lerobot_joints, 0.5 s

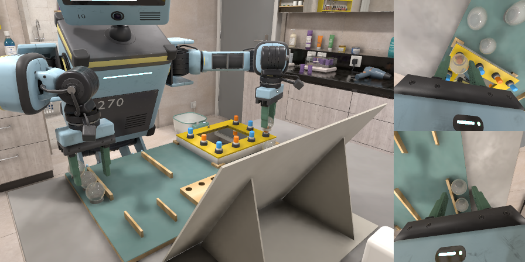R joints 135 48 -101 109 99 -87 55, 490 -229 82, 0 0 -100, 9 -100 0, 57. L joints 119 63 -79 108 92 -100 64, 486 347 93, 1 1 -100, 34 -94 -1, 42. Torso joints 357. Base. Camera 1111 -360 420, -77 52 -37, 56 83 0
{"right_j1.pos": 134.8, "right_j2.pos": 48.2, "right_j3.pos": -100.8, "right_j4.pos": 109.4, "right_j5.pos": 98.7, "right_j6.pos": -86.6, "right_j7.pos": 54.9, "right_grip.pos": 51, "left_j1.pos": 119.0, "left_j2.pos": 63.4, "left_j3.pos": -78.7, "left_j4.pos": 107.9, "left_j5.pos": 91.7, "left_j6.pos": -99.7, "left_j7.pos": 64.4, "left_grip.pos": 38, "t1.pos": 357.3, "forward.pos": 0.0, "left.pos": 0.0, "turn_left.pos": 0.0}

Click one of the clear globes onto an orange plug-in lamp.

{"right_j1.pos": 134.7, "right_j2.pos": 48.1, "right_j3.pos": -100.8, "right_j4.pos": 109.3, "right_j5.pos": 98.7, "right_j6.pos": -86.6, "right_j7.pos": 54.8, "right_grip.pos": 51, "left_j1.pos": 116.3, "left_j2.pos": 63.7, "left_j3.pos": -79.4, "left_j4.pos": 108.4, "left_j5.pos": 89.6, "left_j6.pos": -97.1, "left_j7.pos": 64.4, "left_grip.pos": 28, "t1.pos": 357.2, "forward.pos": 0.0, "left.pos": 0.0, "turn_left.pos": 0.0}
